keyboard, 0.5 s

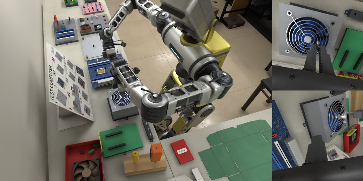R -129 852 792, 20 71 -68, 20 -71 -68, 0. L -73 841 616, 1 100 0, 28 0 -96, 8. Base. Camera 996, 0 80 60, 100 1 0

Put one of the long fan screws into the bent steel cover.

L> a71 f9 w51 x8
